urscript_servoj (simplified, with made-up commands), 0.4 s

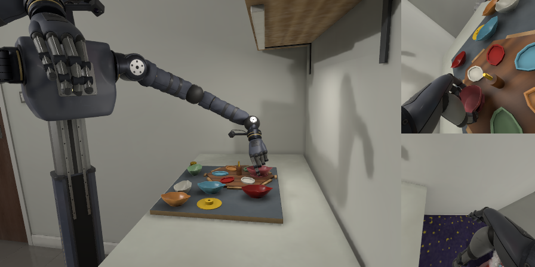R joints 85 34 -63 105 -123 98 -119, 576 -93 1259, 0 -1 -100, 100 -1 0, 96, tips 15 -12 123, 21 106 124, 4 106 125, -13 107 122, -28 104 102. L joints -4 70 -16 57 127 -54 -110, 400 637 870, 17 11 -98, -61 79 -2, 31, tips 15 -14 124, 15 -76 125, 6 -45 63, -10 -42 56, -22 -41 51. Torso joints 839. Base. Camera 1072 -217 1250, -76 62 -19, 64 77 -6
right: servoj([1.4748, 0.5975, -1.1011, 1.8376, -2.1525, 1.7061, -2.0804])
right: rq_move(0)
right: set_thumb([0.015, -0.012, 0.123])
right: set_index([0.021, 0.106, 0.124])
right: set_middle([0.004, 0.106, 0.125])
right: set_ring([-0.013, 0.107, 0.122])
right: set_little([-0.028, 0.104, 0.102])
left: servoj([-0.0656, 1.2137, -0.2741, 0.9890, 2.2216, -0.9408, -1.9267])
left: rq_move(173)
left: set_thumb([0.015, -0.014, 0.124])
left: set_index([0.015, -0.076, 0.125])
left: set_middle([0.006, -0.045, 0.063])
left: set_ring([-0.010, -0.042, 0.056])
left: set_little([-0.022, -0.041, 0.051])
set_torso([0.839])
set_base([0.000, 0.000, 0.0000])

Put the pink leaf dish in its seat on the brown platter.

right: servoj([1.4697, 0.6071, -1.0988, 1.8313, -2.1517, 1.6943, -2.0912])
left: servoj([-0.0596, 1.2141, -0.2807, 0.9918, 2.2125, -0.9323, -1.9141])
left: rq_move(214)
left: set_thumb([0.015, -0.020, 0.124])
left: set_index([0.016, -0.070, 0.125])
left: set_ring([-0.011, -0.043, 0.056])
left: set_little([-0.021, -0.041, 0.051])
set_base([0.000, 0.000, -0.0001])
